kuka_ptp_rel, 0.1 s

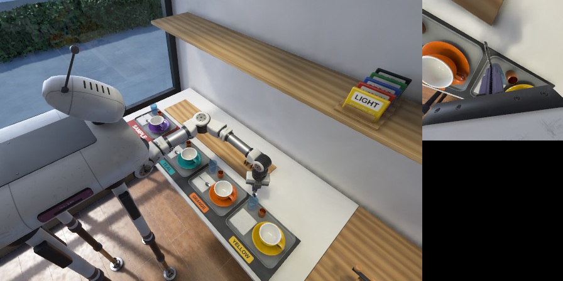R joints -3 100 97 90 80 83 52, 660 -372 130, 1 1 -100, 68 -74 0, 3. Torso joints 634. Base. Camera 87 -672 1123, 46 52 -72, 76 -65 1

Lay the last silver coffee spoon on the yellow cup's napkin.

PTP_REL {A1 1.08, A2 0.55, A3 -0.06, A4 2.22, A5 -0.15, A6 -0.84, A7 -8.45}
GRIP(0.3)
